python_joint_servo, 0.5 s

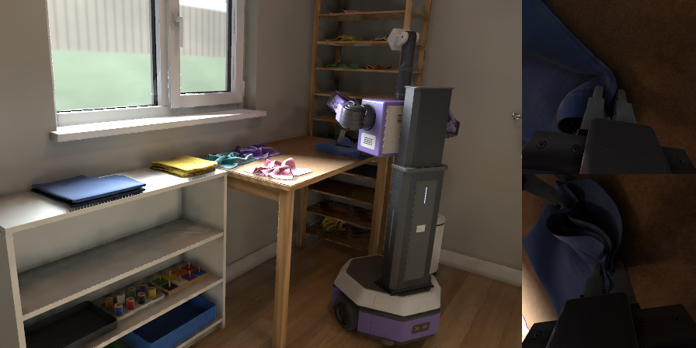R joints 54 59 119 131 -87 -73 85, 439 -81 817, 29 54 -79, 12 -84 -53, 16. L joints 101 -13 63 43 -28 -121 150, 556 -13 820, -8 35 -93, 84 -48 -25, 18. Torso joints 608. Base. Camera -1525 1329 1243, 89 -37 -25, -37 -93 3
right.servo_j([0.943, 1.036, 2.085, 2.284, -1.523, -1.272, 1.475])
right.gripper.move(0.016)
left.servo_j([1.768, -0.232, 1.102, 0.748, -0.490, -2.116, 2.626])
left.gripper.move(0.018)
torso.move(0.608)
base.move(0.000, 0.000, 0.000)

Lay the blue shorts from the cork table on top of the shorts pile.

right.servo_j([0.945, 1.037, 2.086, 2.285, -1.520, -1.272, 1.474])
right.gripper.move(0.040)
left.servo_j([1.766, -0.235, 1.101, 0.742, -0.490, -2.118, 2.626])
left.gripper.move(0.040)
